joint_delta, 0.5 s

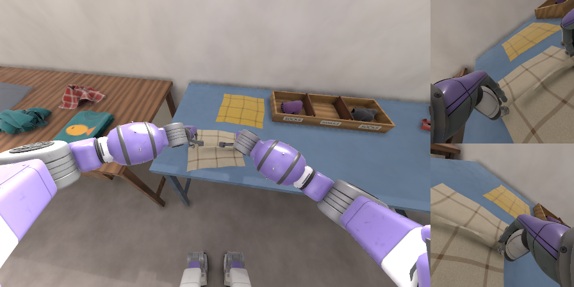R joints 47 26 -56 92 5 -72 67, 510 -109 27, 2 0 -100, 98 -20 2, 0, tips 15 44 122, 21 57 125, 4 56 124, -13 54 122. L joints 71 36 -86 93 23 -56 70, 521 103 49, 2 0 -100, -99 10 -2, 10, tips 15 -35 124, 21 -59 125, 4 -59 125, -13 -59 122. Torso joints 497. Base. Head 0 54. Camera 122 0 600, 59 0 -81, 0 -100 0

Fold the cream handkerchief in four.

R497500499501497500502523t500483503i500510501m500511501r500513500 L496505501517501487504504t500502500i500498500m500498500r500498500 B500500500 E500500
